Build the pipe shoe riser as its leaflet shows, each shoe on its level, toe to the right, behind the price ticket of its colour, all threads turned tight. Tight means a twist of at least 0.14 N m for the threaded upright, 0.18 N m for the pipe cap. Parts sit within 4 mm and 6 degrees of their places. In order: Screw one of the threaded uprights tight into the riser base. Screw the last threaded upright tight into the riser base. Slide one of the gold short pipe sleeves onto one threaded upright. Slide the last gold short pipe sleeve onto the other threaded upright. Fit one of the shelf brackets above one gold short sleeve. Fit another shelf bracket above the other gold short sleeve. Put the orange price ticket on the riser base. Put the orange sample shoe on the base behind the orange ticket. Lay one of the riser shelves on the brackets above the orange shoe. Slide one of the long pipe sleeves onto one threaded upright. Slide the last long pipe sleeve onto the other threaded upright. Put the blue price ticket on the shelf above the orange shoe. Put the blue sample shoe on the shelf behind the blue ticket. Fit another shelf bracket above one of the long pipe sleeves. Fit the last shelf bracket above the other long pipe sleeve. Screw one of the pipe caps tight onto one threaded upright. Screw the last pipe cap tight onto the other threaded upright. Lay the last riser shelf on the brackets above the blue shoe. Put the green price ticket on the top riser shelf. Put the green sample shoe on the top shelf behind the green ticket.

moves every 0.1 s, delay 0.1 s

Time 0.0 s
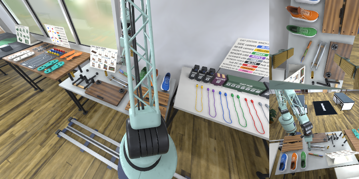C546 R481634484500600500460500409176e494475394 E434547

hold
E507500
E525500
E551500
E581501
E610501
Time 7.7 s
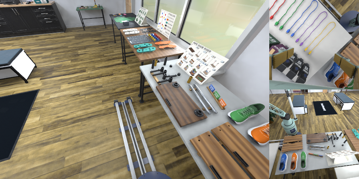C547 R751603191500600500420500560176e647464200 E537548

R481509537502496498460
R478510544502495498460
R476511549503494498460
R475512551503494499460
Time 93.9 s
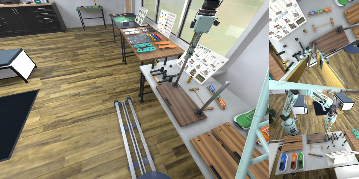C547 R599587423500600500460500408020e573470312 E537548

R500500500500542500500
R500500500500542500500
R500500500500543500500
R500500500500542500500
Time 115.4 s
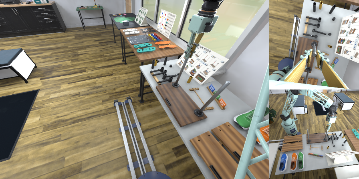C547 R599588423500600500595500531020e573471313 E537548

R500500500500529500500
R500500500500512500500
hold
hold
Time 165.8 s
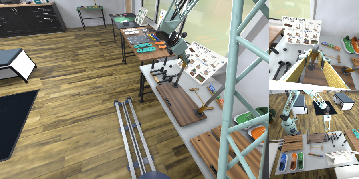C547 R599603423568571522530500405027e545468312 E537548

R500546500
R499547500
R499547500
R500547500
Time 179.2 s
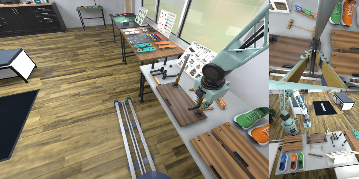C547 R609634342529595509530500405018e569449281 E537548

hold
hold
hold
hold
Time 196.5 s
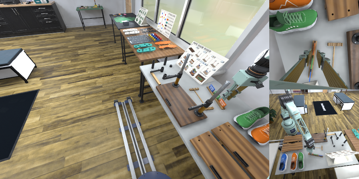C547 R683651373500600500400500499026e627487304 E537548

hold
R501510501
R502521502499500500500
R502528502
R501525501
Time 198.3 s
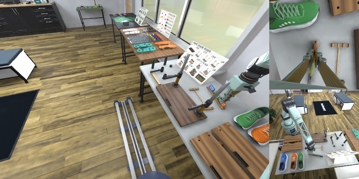C547 R683664373500600499400500499004e631495310 E537548

R500489500
R499477500
R492468501500499500500
R483471502
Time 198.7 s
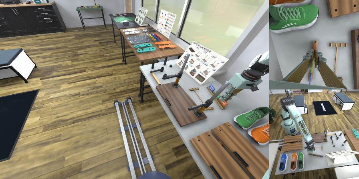C547 R683657374501600500400501499004e629492308 E537548

R466480504499499501500
R452490505499499501500
R445496507499498501500
R444496507499497501500
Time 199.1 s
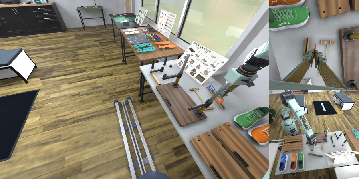C547 R667650375501600500400501497004e620484306 E537548

R444495507500496501500
R444496507500496502500
R445495508500494502500
R445495509499493502500
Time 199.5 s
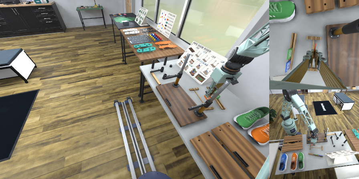C547 R644648378502600500400502492004e606477308 E537548

R444494508499491502500
R445494508500490502500
R444496505500491502500
R444499502500493502500
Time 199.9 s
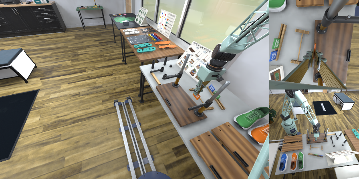C547 R621646381502600500402502478004e592473309 E537548

R444501499500495502500
R444503496500496502500
R444505494499497502500
R445506492500498502500
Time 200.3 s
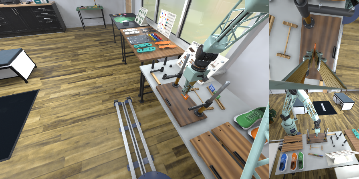C547 R597647380502600500404502471004e578469310 E537548

R448507491500498502500
R453507491
R462506492
R472505493
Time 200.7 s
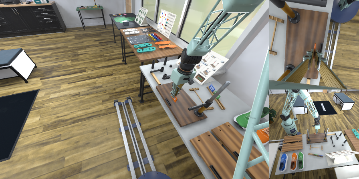C547 R576650376502600500405502469004e566467310 E537548

R482503496
R489503498499500502500
R495501499
hold
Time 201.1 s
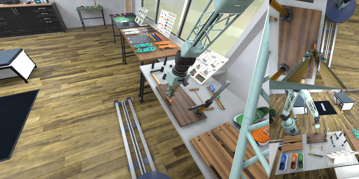C547 R569651374501600499405500469004e561467311 E537548

hold
hold
hold
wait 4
R500501500501500500500
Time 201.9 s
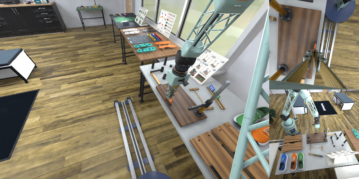C547 R569651374500600499405500469004e561467311 E537548

R500502499503500501500
R500502499505500502500
R500502499506500502500
R500502499505500501500
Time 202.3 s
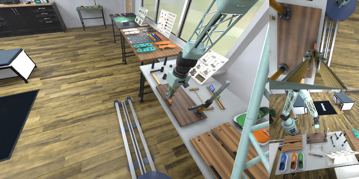C547 R569652374499600504405500469004e562467310 E537548

R501502499505501501500
R501502499504501501500
R501503499502500501500
R500503500
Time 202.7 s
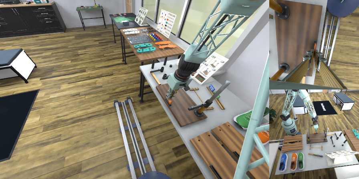C547 R569653374497599510405501470004e563465308 E537548

R500504500
R500503499
R500502498
R500502498498500499500
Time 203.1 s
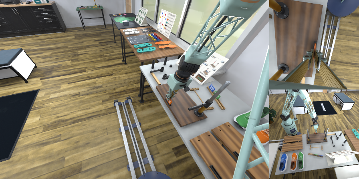C547 R569654373497599510405500470004e563466309 E537548

R499503500495500499500
R499505503493500498500
R499505503494500498500
R499505502497500499500
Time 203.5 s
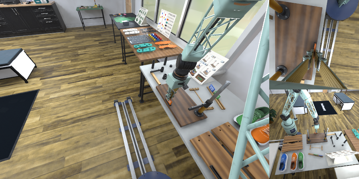C547 R569655374499600502405500469004e562468312 E537548

R500503501
R500503501
R500503501
R500503500
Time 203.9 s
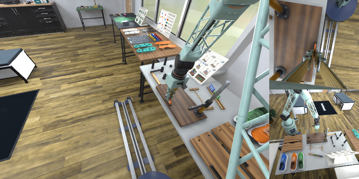C547 R569657374500600500405500469004e562470315 E537548

R500500500
hold
hold
hold
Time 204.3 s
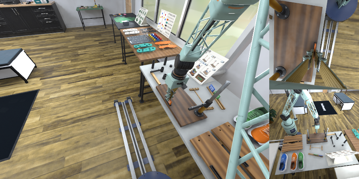C547 R569657374500600500405500469004e562471315 E537548

hold
hold
R500500500500500500516
hold
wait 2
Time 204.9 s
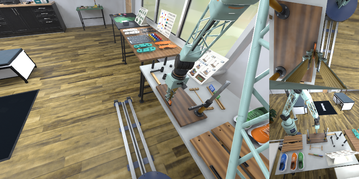C547 R569657374500600500405500469012e562471315 E537548

hold
hold
R500488500
R500476500
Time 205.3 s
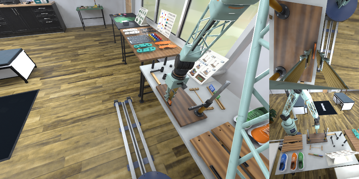C547 R569657374500600500405500469022e562471315 E537548

R501464500500501499500
R505462501499502500500
R519464500499508500500
R536469499499514500500
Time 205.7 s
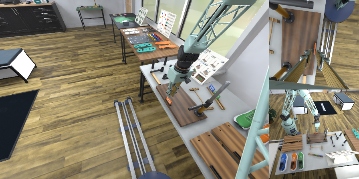C547 R570642375500600501404500472022e561463306 E537548

R547474499499517500500
R550475499499518500540
R551476499499519500540
R551477499499519499540
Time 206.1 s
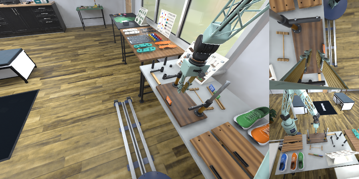C547 R589630374499600500400499496022e569459298 E537548

R552479498499518499540
R552480495499518499540
R553481492499517498531
R553484489499515498500
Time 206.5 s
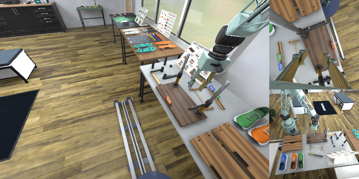C547 R610621373498600500403498523069e579457292 E537548

R552488484499512498500
R552492480500510499500
R549497475500507498500
R548501470500505498500
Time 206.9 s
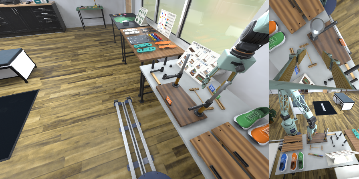C547 R632616366498600500408498539079e590457287 E537548

R545505468500504498500
R545508467499504498500
R545510468499506498500
R546512470499508498500
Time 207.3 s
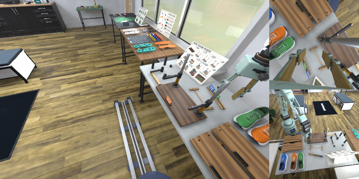C547 R651619353498600500411498545079e599456281 E537548

R546512471499510498500
R547513472499511498500
R547513472499513498500
R548514473499514498500
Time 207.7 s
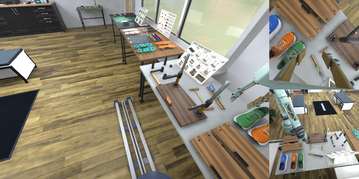C547 R671624341499600500418499558079e611459277 E537548

R548514474499514498500
R548515475499515498500
R549514476499516498500
R549515476499517498500
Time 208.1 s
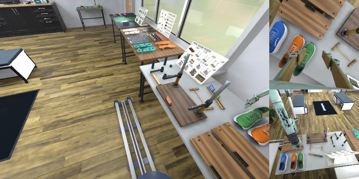C547 R691629330499600500433499574079e624464274 E537548

R549515476500517498500
R548515476500516498500
R546515477499515498500
R542514480499515498500
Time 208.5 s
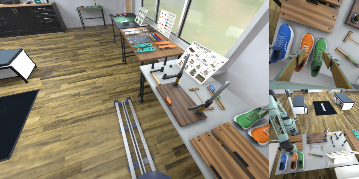C547 R711635320498600501452499588079e638472270 E537548

R534511484499512498500
R526508487500509498500
R517506492500506498500
R510504496
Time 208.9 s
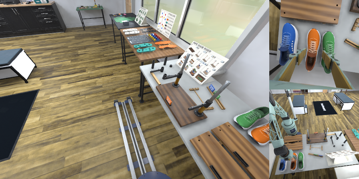C547 R725639314498600500467499594079e648478268 E537548

R504502499499501498500
R501500499
hold
R500500500
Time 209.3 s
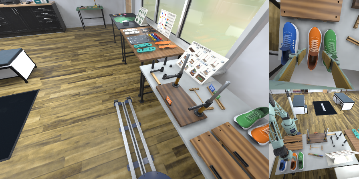C547 R726640313500600500468500595079e649479267 E537548

hold
hold
hold
R500509500
R500518500
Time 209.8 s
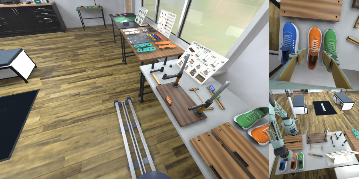C547 R726640313500600500468500595079e649479268 E537548

R501526500
R500526500
R500524500
R500519500
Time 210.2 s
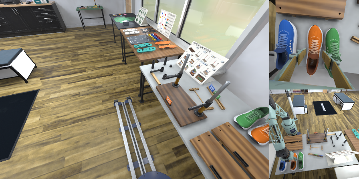C547 R726651313500600500468500595079e652484270 E537548

R500513500
R500509500
R499504500
hold
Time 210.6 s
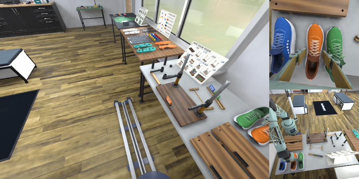C547 R726656313500600500468500595079e655487271 E537548

R500500500
R500500500500500500460
R500500500500500500460
R500500500500500500460
hold
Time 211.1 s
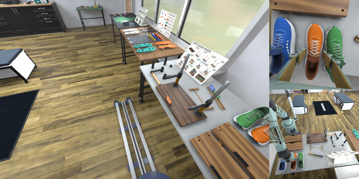C547 R726656313500600500468500595074e655487271 E537548

R500500500500500500460
R500500500501500500490
R500500500500500500490
R500500500500500500490
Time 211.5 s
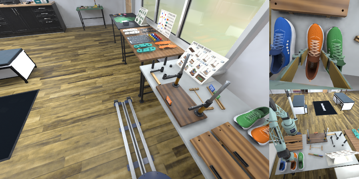C547 R726656313500600500468500595062e655487271 E537548

hold
hold
hold
hold
R500489500
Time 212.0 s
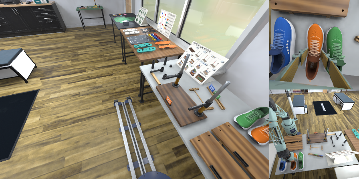C547 R726656313500600500468500595062e655487271 E537548

R500477500
R498465500
R495461500
R487455499
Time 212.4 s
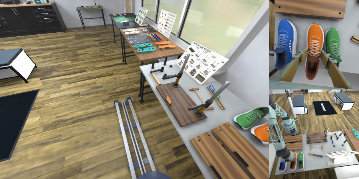C547 R726648313501600500468500595062e651482269 E537548

R480451499
R474453503
R471457510499501502500
R466468521499501502500
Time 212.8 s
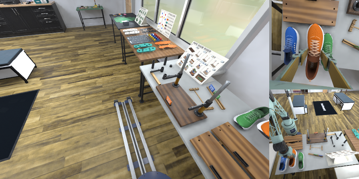C547 R719628313501600501469500595062e639470264 E537548

R463480532
R463492540
R464498543500501501500
R465503544
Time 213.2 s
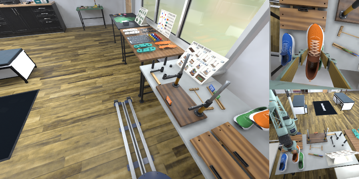C547 R704619325501600500470501595062e627464268 E537548

R466506545
R467509546501500502500
R468510545501501502500
R469510545
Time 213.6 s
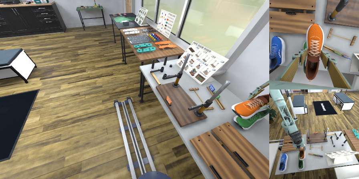C547 R689621343500600499471501596062e621465279 E537548

R468510545
R468511545
R468511545
R466511543502498500500
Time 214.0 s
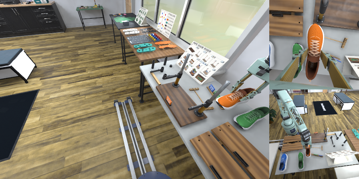C547 R676626362500600499472501596062e616470290 E537548

R463512541502496500500
R461511538502493500500
R458510535501490501500
R455510530501485501500
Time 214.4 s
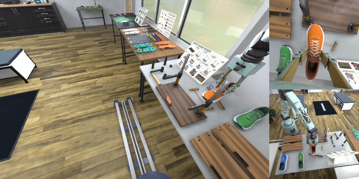C547 R661630379501600499467501594062e609474301 E537548

R452510526501482501500
R449509518501478501500
R449508511501474501500
R451505504501472501500
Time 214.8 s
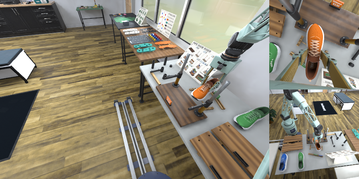C547 R641635390501600499444501583062e599475309 E537548

R454504498500472502500
R457504493500472502500
R460503491500472502500
R461502488499472502500
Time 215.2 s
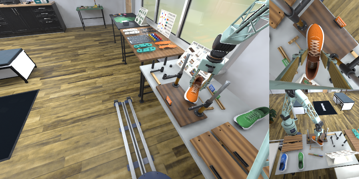C547 R621637390501600500415501553062e589472309 E537548

R462502488499473501500
R462503489499472501500
R462502489499472501500
R463503489499474501500
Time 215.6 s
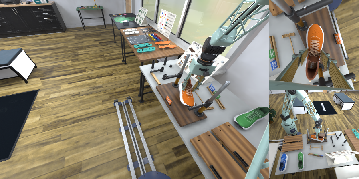C547 R605639385501600501401501514062e580468308 E537548

R466502490499477501500
R473501492499481501500
R481500494499485502500
R488500496499491502500
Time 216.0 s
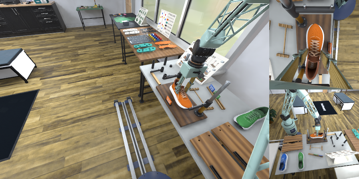C547 R591640381501600501402501480062e572465306 E537548

R492500497500495501500
hold
R499499500500499500500
R500499500
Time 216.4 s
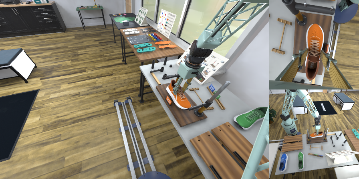C547 R587640380500600501405500470062e571465306 E537548

hold
hold
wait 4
R500507501
R500513502
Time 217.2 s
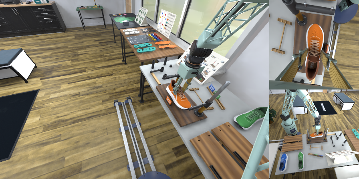C547 R587640380500600500405500470062e571465306 E537548

R500516501
R500512498
R500510498
R500507499
